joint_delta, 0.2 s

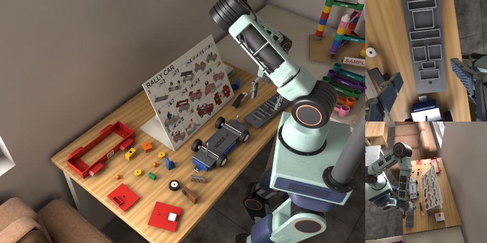R joints 16 57 -63 131 77 50 -21, 157 -332 87, 0 1 -100, -93 38 0, 96. Torso joints 407. Base. Camera 192 845 1138, 18 -66 -73, -96 -28 1

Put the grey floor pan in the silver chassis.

R550536512474530508530500
